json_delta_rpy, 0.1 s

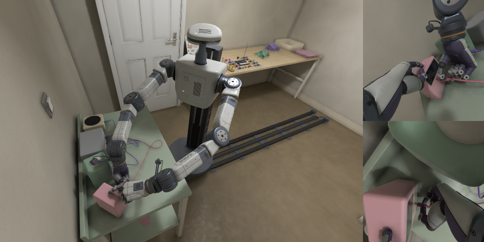R 770 -29 792, 48 71 -51, -15 -51 -85, 0, tips 17 35 106, 19 55 108, 6 45 63, -10 43 56, -22 41 51. L 792 26 848, 28 -36 -89, -57 69 -46, 0, tips 33 -78 94, 29 -114 119, 5 -40 64, -10 -37 59, -22 -37 54. Base. Camera 978 369 1598, -67 -34 -66, -49 87 5

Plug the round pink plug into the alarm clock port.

{"right": {"position": {"x": 2.4, "y": -0.1, "z": -0.7}}}
